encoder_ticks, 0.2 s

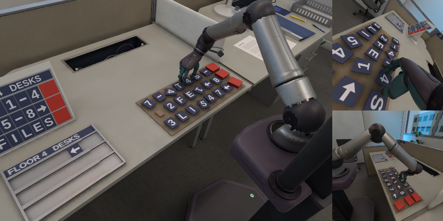R joints 6 62 -5 67 42 72 -131, 600 16 29, 0 0 -100, -18 98 0, 48, tips 15 15 124, 24 79 126, 6 78 125, -10 40 66, -21 39 60. Torso joints 628. Base. Camera -141 657 794, 56 -41 -72, -49 -86 10
2119,2755,1986,2811,2527,2862,558,48,15,15,124,24,79,126,6,78,125,-10,40,66,-21,39,60,628,0,0,2048

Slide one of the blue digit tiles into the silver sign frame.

2120,2760,1987,2812,2528,2857,554,49,15,15,124,24,78,125,6,78,125,-10,40,66,-21,39,59,628,0,0,2048
